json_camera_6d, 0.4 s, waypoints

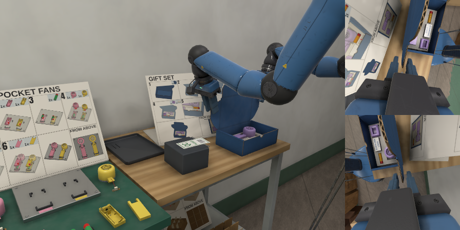R 389 -74 1247, -32 95 7, -60 -26 76, 24. L 155 -25 1081, 28 82 50, 60 26 -76, 24. Base. Camera 468, 2 -95 -31
{"right": {"position": [0.389, -0.074, 1.247], "rotation": [-0.736, -0.198, -0.648, -0.598, -0.259, 0.758], "gripper": 0.024}, "left": {"position": [0.155, -0.025, 1.081], "rotation": [0.752, -0.509, 0.418, 0.597, 0.258, -0.760], "gripper": 0.024}, "base": [0.000, 0.000, 0.000]}

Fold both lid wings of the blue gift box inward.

{"right": {"position": [0.389, -0.075, 1.246], "rotation": [-0.736, -0.198, -0.648, -0.598, -0.259, 0.758], "gripper": 0.000}, "left": {"position": [0.155, -0.025, 1.080], "rotation": [0.751, -0.514, 0.414, 0.597, 0.260, -0.759], "gripper": 0.000}, "base": [0.000, 0.000, 0.000]}
